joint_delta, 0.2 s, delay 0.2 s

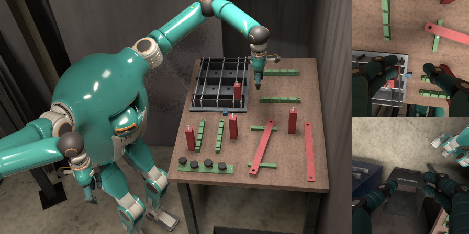R joints 25 111 17 132 -61 92 99, 310 -322 258, 0 0 -100, -68 73 0, 39, tips 0 -29 146, 12 27 147, -12 27 147. L joints 104 101 -84 100 -77 89 -39, 441 462 202, -4 5 -100, 49 -87 -6, 39, tips 0 29 146, 12 -27 146, -12 -28 146. Torso joints 435. Base. Camera 1088 -628 1267, -53 49 -69, 77 63 -14

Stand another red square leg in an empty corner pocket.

R504495504499500508503501t500500500i500500500m500500500 L530327474249490511429501t500500500i500500500m500500500 T499 B500500500
